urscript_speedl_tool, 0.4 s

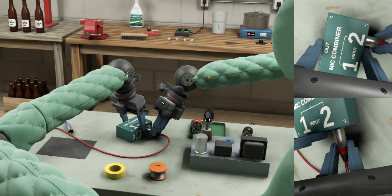R 37 553 1119, -48 87 -13, 57 42 71, 17. L -36 533 1142, 21 94 28, 78 2 -63, 70. Camera 578, 1 36 93, 100 -1 0

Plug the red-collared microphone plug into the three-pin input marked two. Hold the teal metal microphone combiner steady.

speedl(in_tool([-0.023, 0.000, -0.006, 0.00, 0.00, 0.00]), a=5) # right
rq_move(254) # right
speedl(in_tool([-0.001, 0.000, 0.000, 0.00, 0.00, -0.05]), a=5) # left
rq_move(116) # left
